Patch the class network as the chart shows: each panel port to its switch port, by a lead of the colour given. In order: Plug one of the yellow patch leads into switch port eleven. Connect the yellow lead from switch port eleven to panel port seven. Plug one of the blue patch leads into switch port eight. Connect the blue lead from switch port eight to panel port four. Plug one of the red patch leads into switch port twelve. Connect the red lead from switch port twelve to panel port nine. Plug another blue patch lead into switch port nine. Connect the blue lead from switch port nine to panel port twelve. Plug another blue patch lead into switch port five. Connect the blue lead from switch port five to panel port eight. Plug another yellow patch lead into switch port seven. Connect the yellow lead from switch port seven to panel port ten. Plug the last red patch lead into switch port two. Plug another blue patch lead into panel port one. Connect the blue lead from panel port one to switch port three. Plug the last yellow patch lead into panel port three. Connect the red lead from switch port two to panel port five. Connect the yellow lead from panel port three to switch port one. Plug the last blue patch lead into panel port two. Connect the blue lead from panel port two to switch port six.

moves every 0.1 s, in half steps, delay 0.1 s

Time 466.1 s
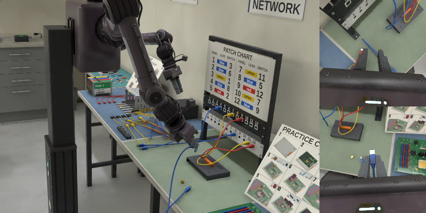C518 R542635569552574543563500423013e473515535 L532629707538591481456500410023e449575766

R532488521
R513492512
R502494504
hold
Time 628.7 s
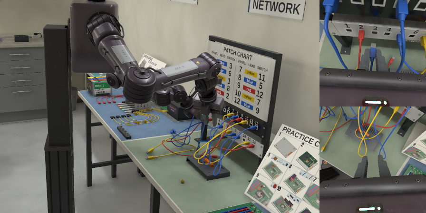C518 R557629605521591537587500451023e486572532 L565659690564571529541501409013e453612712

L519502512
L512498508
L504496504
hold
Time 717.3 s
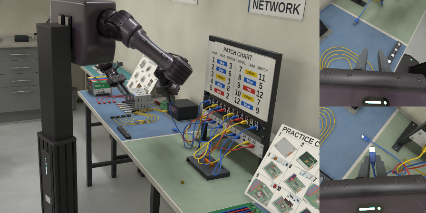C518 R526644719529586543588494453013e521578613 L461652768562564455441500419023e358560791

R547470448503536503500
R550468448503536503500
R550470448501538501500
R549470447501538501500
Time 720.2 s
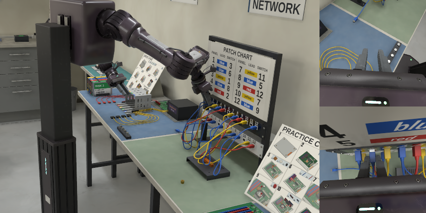C518 R569638701544588519541499409013e524573613 L461651768562564455441500419023e358560791

R517496508504500496500
R523494510504500493500
R529492513
R532490516504502493500
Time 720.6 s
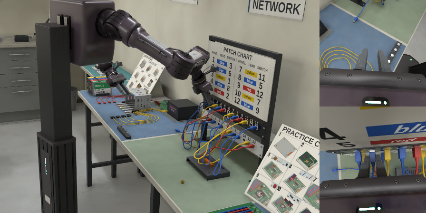C518 R570638701544587520542499409013e524573614 L461651767562564455441500419023e358560791

R529490513
R527492511
R519494509
R510496504505502494500
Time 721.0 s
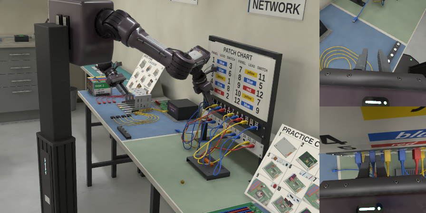C518 R570638701544588519542499409013e524573614 L460651767562564455441500419023e358560791

R504498501504502498500
R497500500
R497500500501500499500
hold
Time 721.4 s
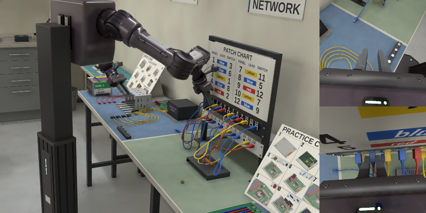C518 R570638701545587519541500409013e524573613 L462652768562564455441499419023e358560791

hold
hold
R497500500501500499510
hold
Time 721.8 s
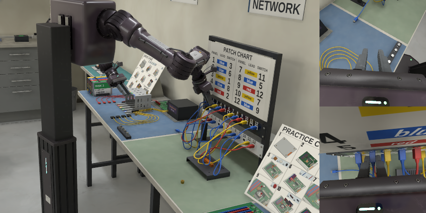C518 R570638701545587519541499409013e524573613 L461652768562564455441500419023e358559791

hold
hold
hold
hold
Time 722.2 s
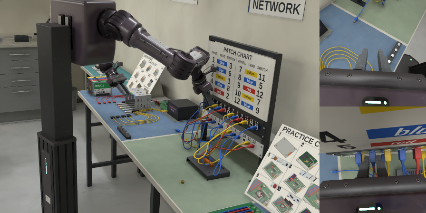C518 R570638701545587520541500409023e524573613 L461652768562564455441500419023e358559791

R496496496
R484484491
R470468486
R455458478
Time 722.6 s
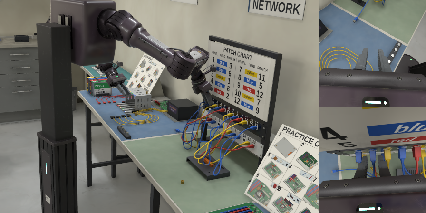C518 R567636700545587520541500409023e524571611 L461652768562564455441499419023e358559791

R442454474500498500500
R433462482499494501500
R430476493499488501500
R438498517499478501500
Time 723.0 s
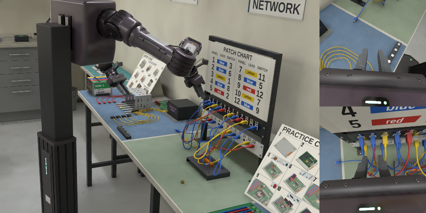C518 R554627696544587521544500410023e523568606 L461651768562564455441500419023e358559791

R445520539499468501500
R448530550500464503500
R450532552501464501500e498520514
R450532552500462500500e500520521
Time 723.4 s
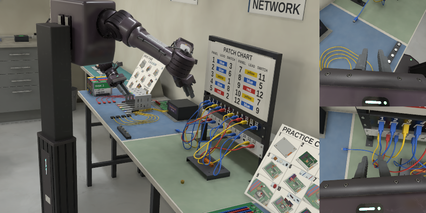C518 R542632705537588531564500423023e522572609 L461652768562564455441499419023e358560791

R448530550500462500500
R447532552500462500500
R450532552499462501504
R458534551500464500500
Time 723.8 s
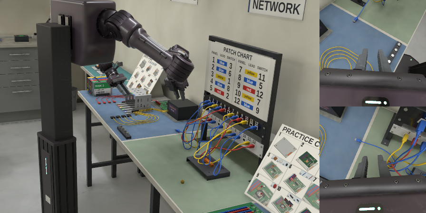C518 R531640717526588539584499445023e522578615 L461652768562564455441500419023e358559791

R467536551500464500500
R479540546501462501500
R492540544503462500500
R498544541503462500500
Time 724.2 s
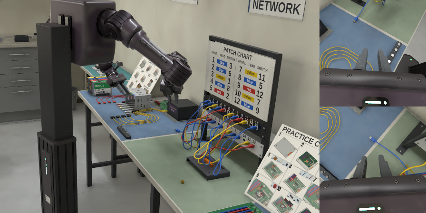C518 R525648728514588545596500471027e521583622 L461652768562564455441500419023e358559791

R499544543503462500500
R499544543503464500500
R499544543503464500500
R501544544503462500500
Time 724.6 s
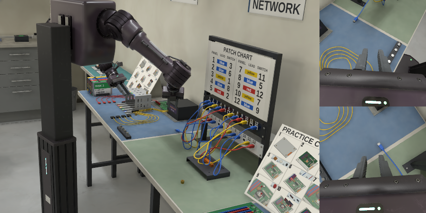C518 R525659738500588548600500500027e521586631 L461652768562564455441500419023e358559791

R502544542503464500500
R507548534503468500500
R512554525503472500500
R520560513504476501500
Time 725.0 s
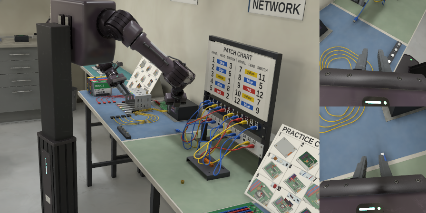C518 R526670748487587548596500526027e520588645 L461652768562564455441500419023e358559791

R526562504504482501500
R524548500504488498500
R515530498503492500500
R507514498
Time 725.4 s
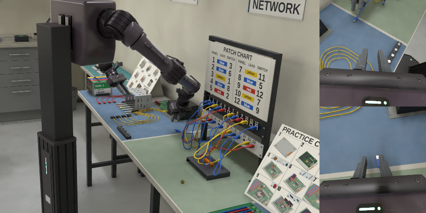C518 R531682750480585549592500539027e518588655 L461652768562564455441499419023e357559791

hold
hold
hold
hold
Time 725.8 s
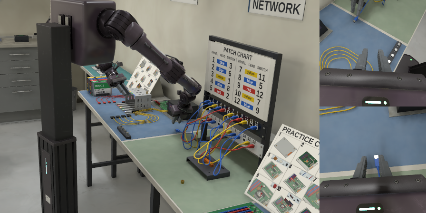C518 R532683750479585549592500539027e518589656 L461652768562564455441500419023e357559791

hold
R500498494
hold
hold
hold
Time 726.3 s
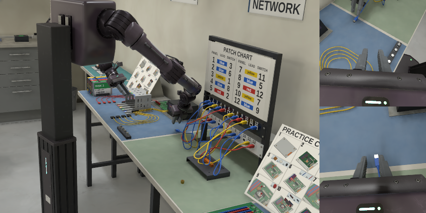C518 R532683749479585548592500539027e518589655 L461652768562564455441499419023e357559791

R508518497501498493500
R518536495502498489500
R514540497502498491500
R507536498503498494500
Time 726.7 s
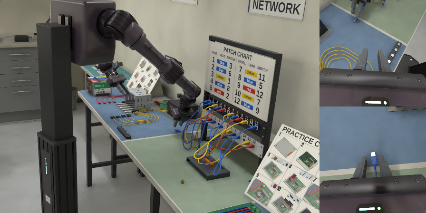C518 R535690749483585549591495540027e516590659 L461652768562564455441500419023e357559791

R503528497
R500518494
R498506496
hold
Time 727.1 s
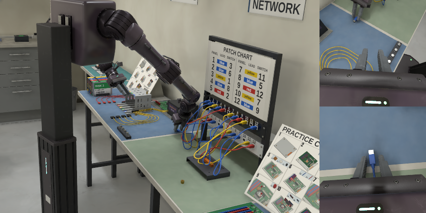C518 R535695749484585550591493541027e513591662 L461652768562564455441500419023e357559791

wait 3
R497498497
hold
hold
R497496497500500500473
hold
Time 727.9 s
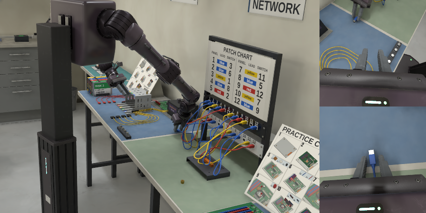C518 R535694749484585550591493541027e513591662 L461652768562564455441499419023e357559791

R500498497
hold
hold
hold
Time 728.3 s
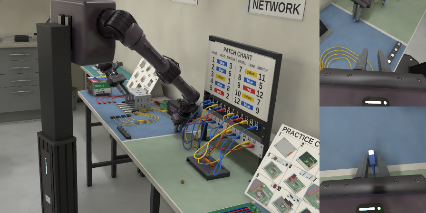C518 R535695749484585550591493541014e513591663 L461652768562564455441500419023e357559791

hold
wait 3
R480482487500506500500
R463464475500514503500e520508416
R457454464504520504500
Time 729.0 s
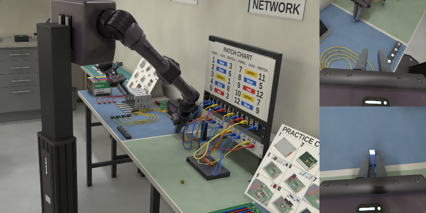C518 R532692748486586550592494537013e516592652 L461652768562564455441499419023e357559791

R454456458506524505500
R455462454506528505500
R459468449506534505500
R461472445509536505500
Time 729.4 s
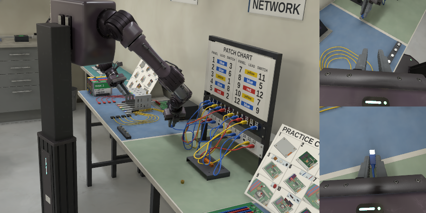C518 R523683738493584554598496518013e515593630 L461652768562564455441500419023e357559791

R462474444510536504500
R466472442510538504500
R472472439509538502500
R487472431507538501500
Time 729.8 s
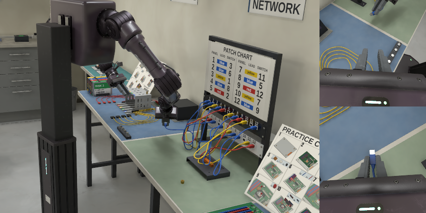C518 R515677726507580560599499489013e510590611 L461652768562564455441500419023e358560791

R502472423507538501500
R513470417507536498500e496454439
R519470414506536497500
R520470413506538497500
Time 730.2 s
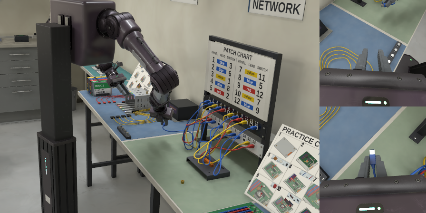C518 R516670708524577559592500462013e508580597 L461652768562564455441499419023e358560791

R522470414504538496500
R527470419503536497500
R533470425503532497500
R541472434501528496500
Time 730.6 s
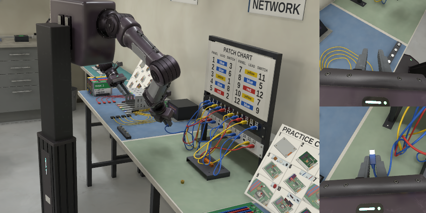C518 R522664690541575552578500438013e508569589 L461652768562564455441500419023e358560791

R547472443500524497500
R551472447500522500500
R553472445500522500500
R550470445500522500500
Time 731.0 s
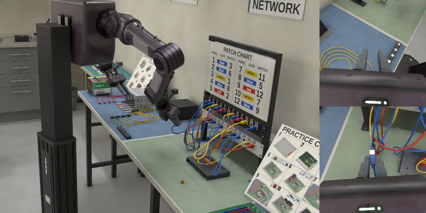C518 R533657678551574544565500424013e512556586 L461652768562564455441499419023e358560791

R550470445500522500500
R550470445499522499500
R550472448499522499500
R550476454500522500500
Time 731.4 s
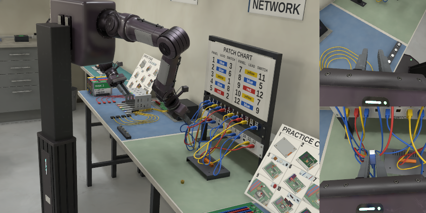C518 R544651666557574534551500414013e515542587 L461652768562564455441500419023e358560791

R552482461500518500500
R551496479499510499500
R550512499499506501500
R550522510
